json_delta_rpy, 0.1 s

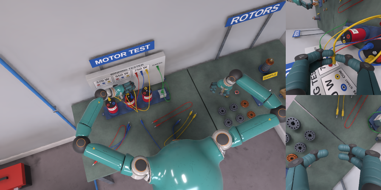R 398 -383 192, 8 20 -98, 69 70 20, 22, tips 0 -20 130, 12 19 130, -12 19 131. L 576 127 263, 20 -85 -49, 1 50 -87, 4, tips 0 12 130, 12 -7 130, -12 -9 132. Base. Camera -96 203 1548, 42 -8 -90, -30 -95 -5

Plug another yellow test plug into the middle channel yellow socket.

{"right": {"grip": 0.18}, "left": {"position": {"x": 14.1, "y": 1.0, "z": -5.2}, "grip": 0.00}}
